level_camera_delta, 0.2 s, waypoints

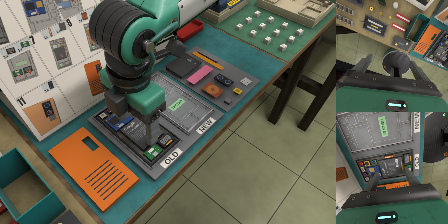R -56 421 318, 0 100 0, 73 0 -69, 72. L -195 233 47, 0 100 0, 49 0 87, 110. Camera 467, 1 77 64, 100 -1 0

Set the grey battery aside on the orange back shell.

R501512500 L500500500500500500500
